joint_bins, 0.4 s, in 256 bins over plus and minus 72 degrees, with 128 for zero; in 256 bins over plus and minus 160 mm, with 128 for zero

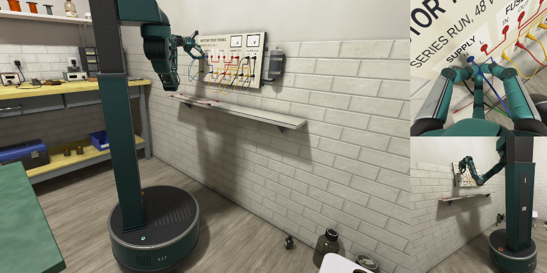R joints -70 49 116 -43 -79 160, 430 420 1118, 83 7 -56, -39 -64 -66, 7, tips 0 -9 151, 11 7 152, -12 7 152. Torso joints 518. Base. Camera -40 -1054 1133, 30 88 -37, 95 -32 1

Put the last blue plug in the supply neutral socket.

129 128 127 129 129 129 0 128 128 128 128 128 128 128 128 128 128 128 128 128
